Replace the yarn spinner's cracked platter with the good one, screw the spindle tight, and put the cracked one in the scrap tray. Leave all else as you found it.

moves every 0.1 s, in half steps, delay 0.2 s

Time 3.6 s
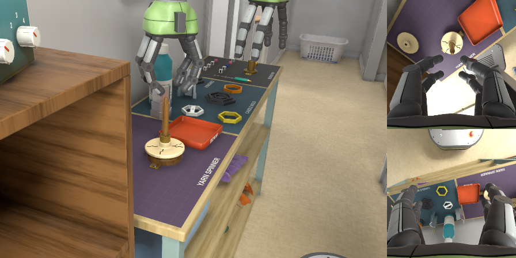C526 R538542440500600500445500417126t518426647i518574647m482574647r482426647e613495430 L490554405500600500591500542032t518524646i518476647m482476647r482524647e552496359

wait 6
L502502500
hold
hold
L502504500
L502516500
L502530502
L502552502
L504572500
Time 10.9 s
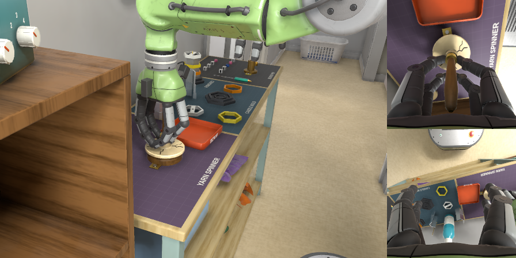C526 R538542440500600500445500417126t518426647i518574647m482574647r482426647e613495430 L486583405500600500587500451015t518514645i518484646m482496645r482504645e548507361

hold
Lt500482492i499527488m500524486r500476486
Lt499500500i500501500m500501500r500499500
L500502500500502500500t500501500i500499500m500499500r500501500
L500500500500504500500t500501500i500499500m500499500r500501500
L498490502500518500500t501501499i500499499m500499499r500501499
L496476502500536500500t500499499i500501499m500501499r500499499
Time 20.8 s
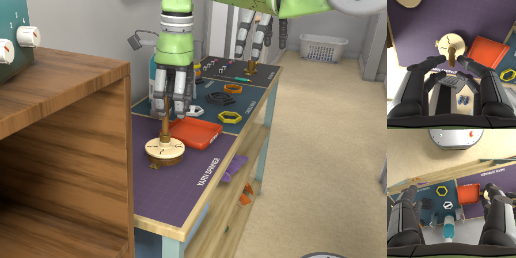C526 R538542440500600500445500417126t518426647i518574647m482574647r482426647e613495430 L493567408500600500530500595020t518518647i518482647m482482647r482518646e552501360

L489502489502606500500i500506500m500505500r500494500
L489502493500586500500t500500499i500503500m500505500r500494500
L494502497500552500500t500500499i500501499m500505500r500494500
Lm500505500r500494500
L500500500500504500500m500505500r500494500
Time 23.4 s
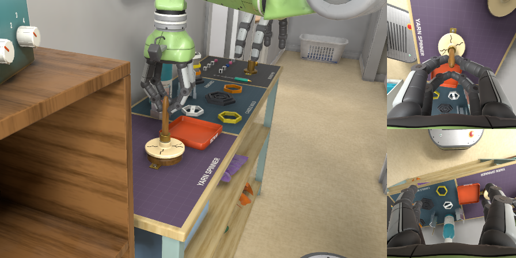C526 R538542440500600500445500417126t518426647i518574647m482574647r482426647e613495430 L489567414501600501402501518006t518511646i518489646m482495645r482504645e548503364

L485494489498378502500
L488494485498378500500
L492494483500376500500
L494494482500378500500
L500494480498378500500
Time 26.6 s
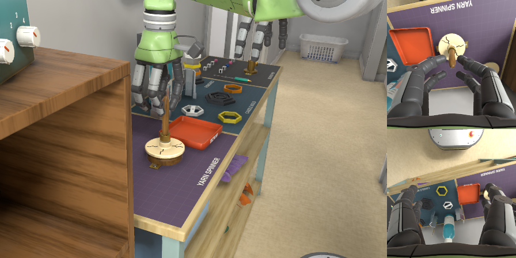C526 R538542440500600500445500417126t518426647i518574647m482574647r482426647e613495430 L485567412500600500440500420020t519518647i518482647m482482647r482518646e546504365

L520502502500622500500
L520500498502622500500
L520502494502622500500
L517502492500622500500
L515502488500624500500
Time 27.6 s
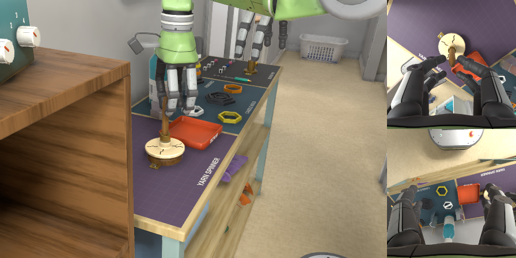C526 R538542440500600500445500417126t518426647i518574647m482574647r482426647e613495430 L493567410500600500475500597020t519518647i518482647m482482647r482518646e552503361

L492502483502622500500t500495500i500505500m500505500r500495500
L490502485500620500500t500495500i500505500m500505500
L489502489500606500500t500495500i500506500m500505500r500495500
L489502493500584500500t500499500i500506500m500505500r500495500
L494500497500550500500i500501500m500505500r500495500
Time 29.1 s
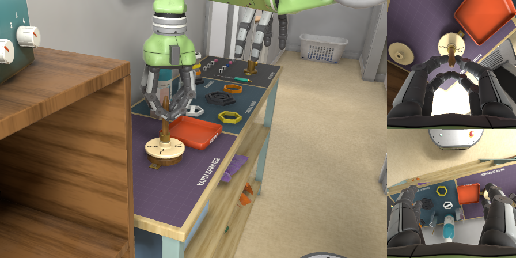C526 R538542440500600500445500417126t518426647i518574647m482574647r482426647e613495430 L490567405501600500595500530006t519511646i518489646m482496645r482505645e551499359

L513496513500386500500
L510496515502378500500
L506496518500378502500
L502496518500378502500
L498494518500378500500
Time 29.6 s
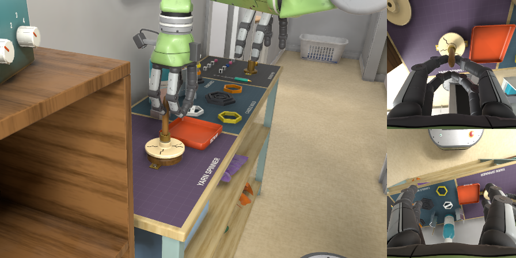C526 R538542440500600500445500417126t518426647i518574647m482574647r482426647e613495430 L493567407501600500549500587006t519511646i518489646m482496645r482505645e553501360

L494494517500376500500
L489494515500376502500
L487494511500376502500
L485494508500376502500
L482494504498378502500
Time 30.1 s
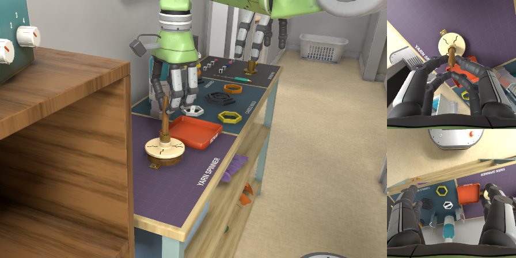C526 R538542440500600500445500417126t518426647i518574647m482574647r482426647e613495430 L492567412501600500434501576006t519511646i518489646m482496645r482505645e550502362

L482494500498376502500
L483494496498376500500
L483494492500378500500
L487494487500378500500
L488494485498376500500
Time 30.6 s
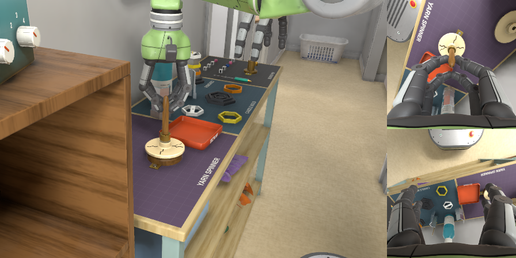C526 R538542440500600500445500417126t518426647i518574647m482574647r482426647e613495430 L487567414501600500404501474006t518511646i518489646m482496645r482505645e547503365

L492494483498376500500
L496494480498378500500
L500494480498376500500
L504494480500376498500
L510494481500376498500
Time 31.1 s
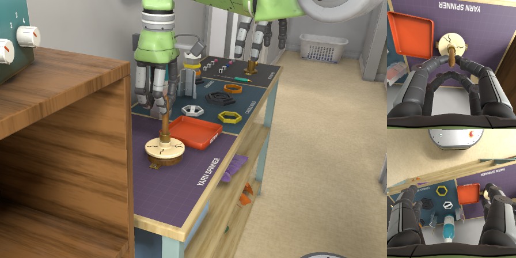C526 R538542440500600500445500417126t518426647i518574647m482574647r482426647e613495430 L484567410500600500481500402006t518511646i518489646m482496645r482505645e546504364

L512494483500380500500
L513494487500394500500
L513494491500412498500
L510494495500448498500
hold
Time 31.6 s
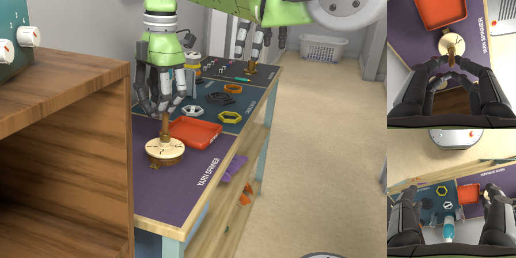C526 R538542440500600500445500417126t518426647i518574647m482574647r482426647e613495430 L486567406499600500578500438006t519511646i518489646m482496645r482505645e549506361

hold
hold
L502498502t500482491i500527485m500524485r500476486
L502500502502502500500t500501500i500501500m500501500r500499500
Li500499500m500499500r500501500
L502500500502506500500t500501500i500499500m500499500r500501500
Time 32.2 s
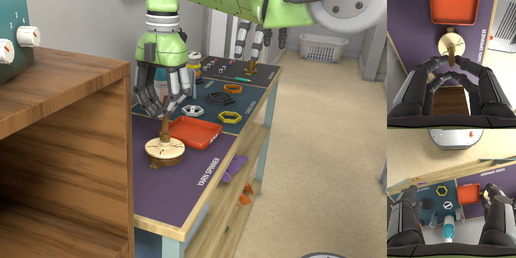C526 R538542440500600500445500417126t518426647i518574647m482574647r482426647e613495430 L487567405500600499590500457007t519511646i518489646m482496645r482505645e549506361

L498502502500534500500t500501499i500499499m500499499r500501499
L494502505500566500500t500502499i500498499m500499499r500502499
L491502509500594500500t500506499i500495499m500491500r500508500
L491502513500612500500t500505501i500496500m500490501r500509501
L494502517500622500500t500502501r500508501
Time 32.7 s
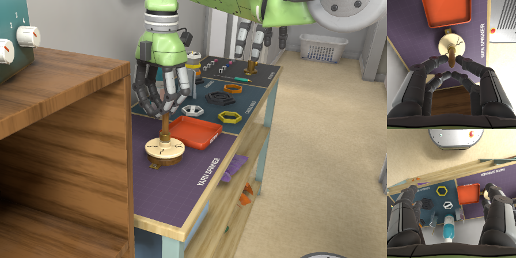C526 R538542440500600500445500417126t518426647i518574647m482574647r482426647e613495430 L486567406500600500577500436013t518515646i518486647m482493645r482508645e549506361

L498502518500622500500
L502500518500622500500
L508500517500624500500m500499500
L512502515500624500500
L513502513500622500500
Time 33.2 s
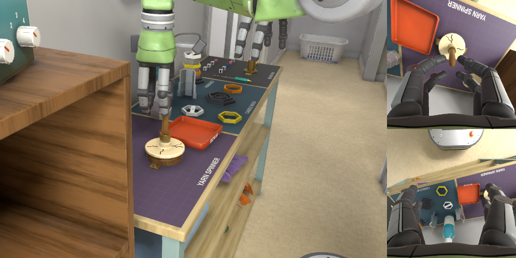C526 R538542440500600500445500417126t518426647i518574647m482574647r482426647e613495430 L484567410500600500481500402021t518518646i518482646m482483646r482517646e546504364

L515500511500622500500
L517500506500622500500
L518502502502622500500
L520502498502622500500
L520500496500624500500
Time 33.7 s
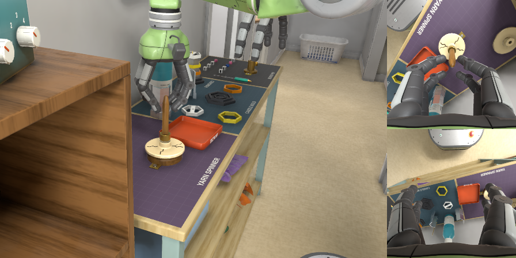C526 R538542440500600500445500417126t518426647i518574647m482574647r482426647e613495430 L487567414500600500407500464021t518518646i518482646m482482646r482517646e547503365

L519500492500624500500
L517502486500622500500
L511502485500622500500
L508502483500622500500
L504502482500622500500
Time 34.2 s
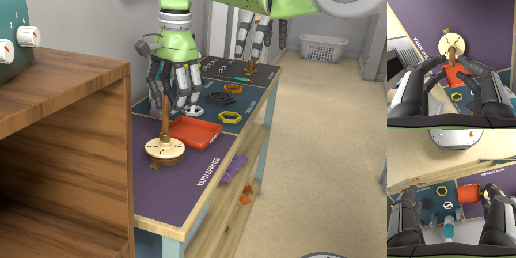C526 R538542440500600500445500417126t518426647i518574647m482574647r482426647e613495430 L492567412500600500435500576021t518518646i518482646m482482646r482517646e551502362

L500502480500624500500
L496500482500624500500t500497500i500502500m500502500r500499500
L492500483500622500500t500495500i500505500m500504500r500496500
L490502485500620500500m500504500
L489502489500604500500t500495500i500505500m500504500
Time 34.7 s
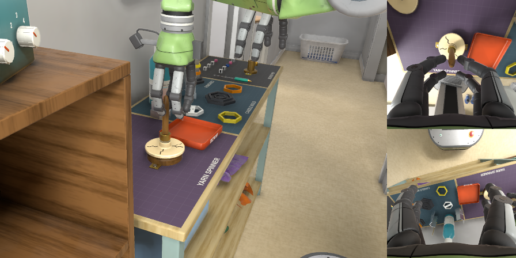C526 R538542440500600500445500417126t518426647i518574647m482574647r482426647e613495430 L493567408500600500541500591020t518518646i518482646m482483646r482517646e553501360

L489500493500584500500t500495500i500505500m500504500r500496500
L494502497500550500500t500500499i500500499m500504500
Lt500501499i500499499m500504500r500496500
L502502500500504500500m500504500r500496500
L502500500m500504500r500496500
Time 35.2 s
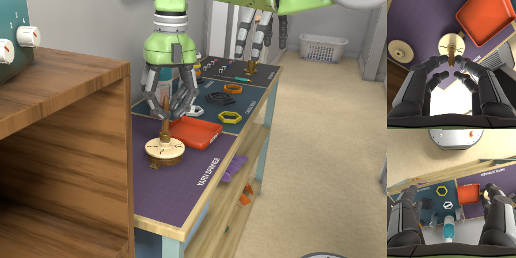C526 R538542440500600500445500417126t518426647i518574647m482574647r482426647e613495430 L490567405500600500595500531011t519513647i518486647m482488646r482512646e552499359

Lm500505500r500496500
Lt500501500r500496500
L500502500500502500500t500495498i500508497m500508496r500493497
L502502500500496500500t500481492i500527487m500526484r500474485
L506500501500466500500t500470482i500541472m500540468r500460469
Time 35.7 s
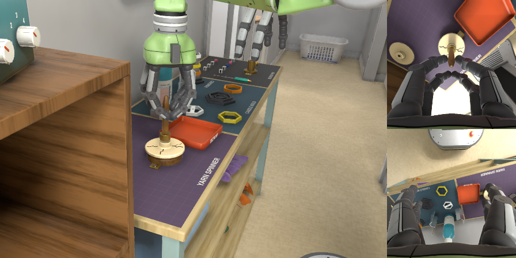C526 R538542440500600500445500417126t518426647i518574647m482574647r482426647e613495430 L490567405500600500596500529013t519514646i518485646m482493647r482508646e552499359

L511500505500432500500t500468479i500544467m500543463r500457463
L513498509500404500500r500458464
L513498511500388500500m500542464
L510496515500380502500r500458465
L508496517500378502500
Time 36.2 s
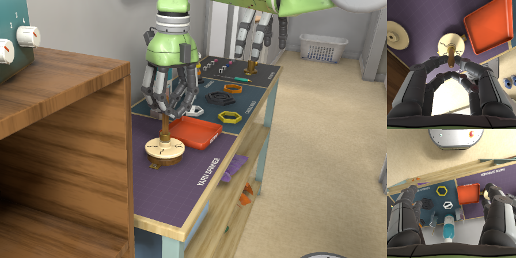C526 R538542440500600500445500417126t518426647i518574647m482574647r482426647e613495430 L492567406501600500575500566006t519510645i518488645m482496645r482505645e552500359

L504496518500376502500
L500496518500376500500
L496494517500376500500
L491494515500376502500
L489496511500376502500
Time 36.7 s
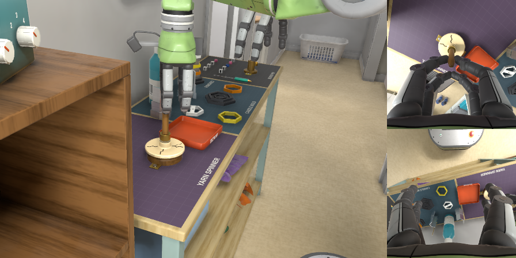C526 R538542440500600500445500417126t518426647i518574647m482574647r482426647e613495430 L493567411501600500474501596006t519510645i518488645m482496645r482505645e551502361

L487494509500378502500
L484494506500378502500
L484496502500376500500
L484494498498376500500
L485494493498376500500
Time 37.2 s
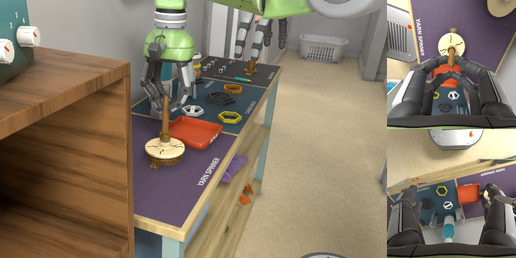C526 R538542440500600500445500417126t518426647i518574647m482574647r482426647e613495430 L490567414501600500404500529006t519511645i518488645m482496645r482505645e548503364

L487494489498378500500
L489494487500378500500
L492494485500376500500
L496494482498376500500
L500494482498376500500
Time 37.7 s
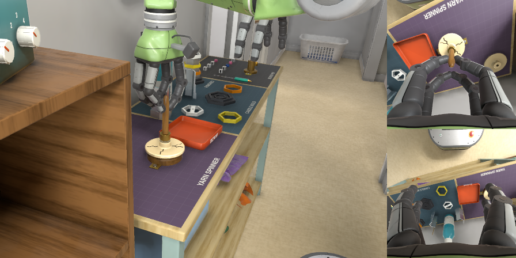C526 R538542440500600500445500417126t518426647i518574647m482574647r482426647e613495430 L485567412500600500441501420006t518511645i518488645m482496645r482505645e546504364

L504494482500378500500
L508494483500376500500
L511494485500380498500
L513494489500392498500
L511494491500412500500
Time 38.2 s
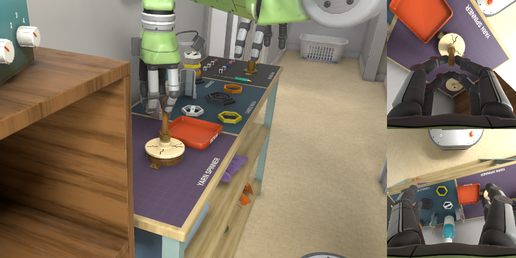C526 R538542440500600500445500417126t518426647i518574647m482574647r482426647e613495430 L485567407500600500547500412006t518510645i518488645m482496645r482505645e548505362

L508494495500448500500
hold
hold
L502496500502500500500
hold
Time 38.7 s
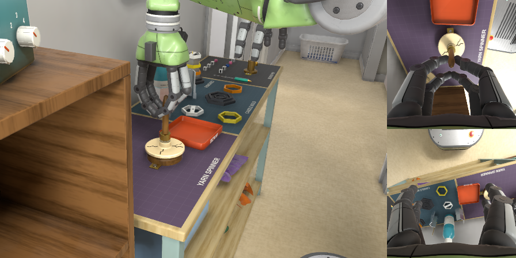C526 R538542440500600500445500417126t518426647i518574647m482574647r482426647e613495430 L487567405500600499590500457006t519510645i518488645m482496645r482505645e549507361

hold
L500498500t500476486i500535478m500534475r500466476
L500500500t500491497i500514495m500513494r500487494
L500500500500502500500t500501500i500499500m500500501r500500501
L500500500500508500500i500499500m500499500r500501500
L498502500500530500500t500501499i500498499m500499499r500501499
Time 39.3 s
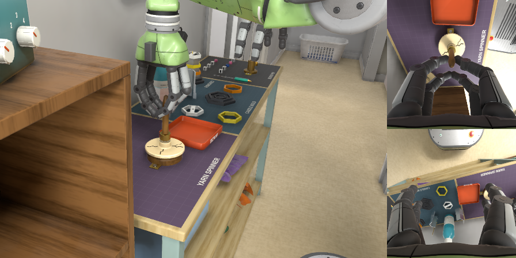C526 R538542440500600500445500417126t518426647i518574647m482574647r482426647e613495430 L487567405500600500590500457008t518512646i518488646m482495646r482506646e549507361

L494502503500560500500t500501499i500498500m500499499r500501499
L493502509500590500500t500504500i500496500m500495500r500505500
L491502513500610500500t500506501i500495501m500490501r500509501
L493502515500620498500i500497501
L498502516500624498500t500501501m500493501r500506501
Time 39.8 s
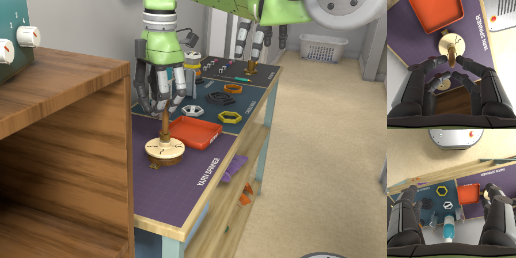C526 R538542440500600500445500417126t518426647i518574647m482574647r482426647e613495430 L485567407500600500558500418017t519516646i518484646m482491646r482510646e548506362

L504502518500622500500r500503500
L506500520502622500500m500498500
L510500517502622500500
L511502513500624500500
L517502508500622500500
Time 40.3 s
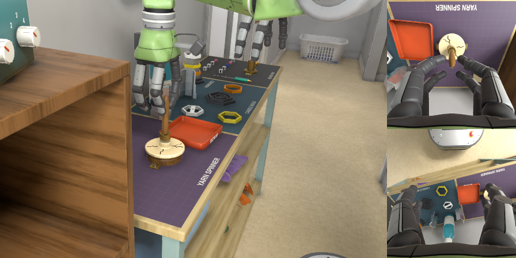C526 R538542440500600500445500417126t518426647i518574647m482574647r482426647e613495430 L485567412501600500452500413021t519518647i518482647m482482647r482517646e546504364

L519502506500624500500
L520502504500622500500
L520500500502622500500
L518500496502622500500
L517502492500622500500t500497500i500503500m500503500r500498500
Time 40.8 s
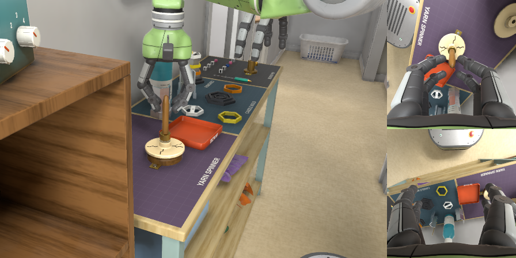C526 R538542440500600500445500417126t518426647i518574647m482574647r482426647e613495430 L489567414500600500400500506021t519518647i518482647m482482647r482518646e547503365

L515502488500624500500t500495500i500505500m500505500r500495500
L513500485500620500500t500495500i500505500m500505500
L509500485500602500500t500495500i500505500m500505500r500495500
L507502487500578500500t500497500i500505500m500505500r500495500
L503502494502546500500t500500499i500502500m500505500r500495500
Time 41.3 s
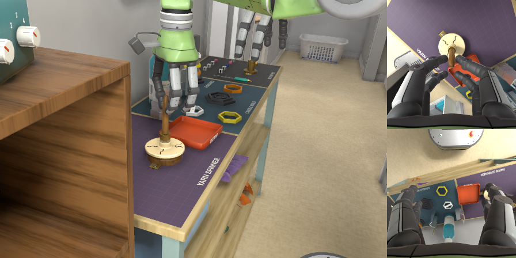C526 R538542440500600500445500417126t518426647i518574647m482574647r482426647e613495430 L493567411500600500460500591012t519514647i518486647m482486647r482514647e551503362

L502502496500518500500t500500499i500500499m500506500r500495500
L502502498500504500500m500506500r500495500
Li500502499m500501499r500499499
Lt500485494i500521491m500518490r500482490
L500502500500500500500t500473485i500538477m500534475r500466476
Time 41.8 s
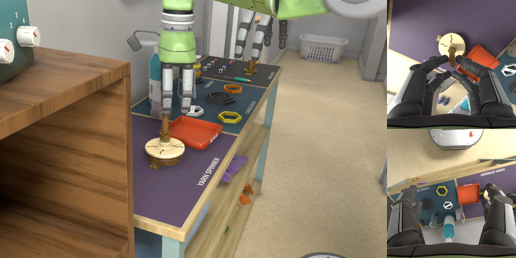C526 R538542440500600500445500417126t518426647i518574647m482574647r482426647e613495430 L493567410500600500488500599012t519514647i518487646m482493647r482507647e552502361

L500500500500502500500t500465477i500546464m500543463r500457464
L500500500500496500500i500545465m500542464r500459465
L500498504500470500500t499467478m500541465r500459466
L499496510500438500500
L493496513500406502500
L491494513500386502500
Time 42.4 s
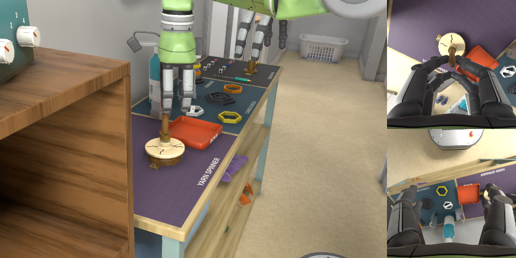C526 R538542440500600500445500417126t518426647i518574647m482574647r482426647e613495430 L493567410501600500479500598006t519512646i518490646m482496645r482504644e552502361

L487494513500378502500
L485494510500378500500
L482494506500378500500
L482494502498380500500
L486494497498396502500
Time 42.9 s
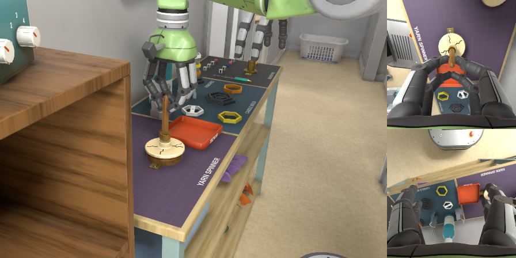C526 R538542440500600500445500417126t518426647i518574647m482574647r482426647e613495430 L490567413501600500407501537006t517512646i518490646m482495645r482504644e549503363

L488494497498416502500
L494494497500452500500
L498494498500482500500
hold
hold
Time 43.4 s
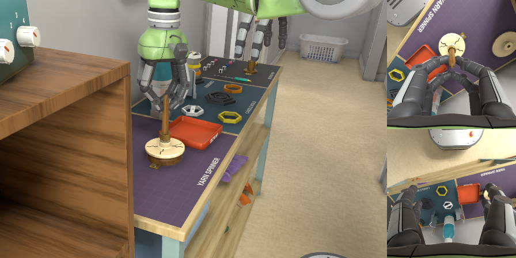C526 R538542440500600500445500417126t518426647i518574647m482574647r482426647e613495430 L487567413501600501410501456006t517512646i518489646m482495645r482504644e546503365

L500494498498480500500
L496494496498456500500
L493494493500430500500
L495504486500410500500t501468479i499545465
L494504484498402500500i499545465
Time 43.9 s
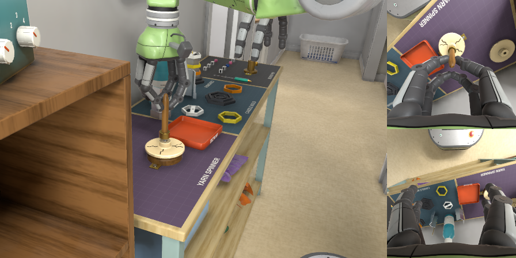C526 R538542440500600500445500417126t518426647i518574647m482574647r482426647e613495430 L486566413500600500419500442006t517511645i518489646m482495645r482504644e546503365

L496504484498402498500i499545465
L499502488500418500500i499545465
L501500490500442500500i498545464
L501500494500468500500i498545464
Li498545464
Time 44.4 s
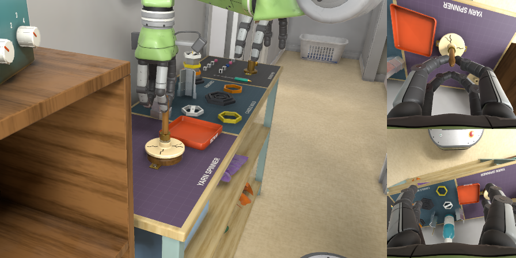C526 R538542440500600500445500417126t518426647i518574647m482574647r482426647e613495430 L484566410500600500487500401006t517511645i518489646m482495645r482504644e546504364

Li498545464
Li498545464
Li498545464
L500490500t503468479i498545464
L502480496500496500500i498545464
L500468476500480500500t503468480i497546464
